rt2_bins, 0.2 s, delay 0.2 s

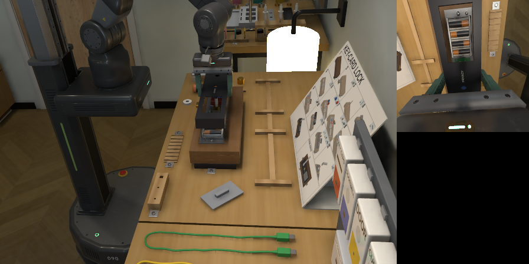R 461 -215 147, 0 0 -100, -100 0 0, 80. Camera 584 -1263 721, -14 81 -56, 99 12 -8

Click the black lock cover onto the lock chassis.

0 128 128 124 128 128 128 94
